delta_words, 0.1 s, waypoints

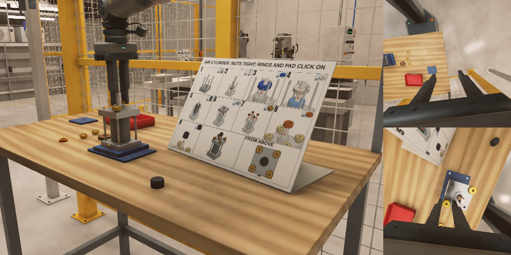R -212 154 951, 0 100 -1, -52 0 -85, 31. L -640 -156 1346, 0 100 -1, -79 1 61, 70. Base. Camera 1140, 0 24 97, 100 1 0

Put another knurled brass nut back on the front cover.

R up 1 away 1 tipaway 0 L down 1 away 1 B500500500
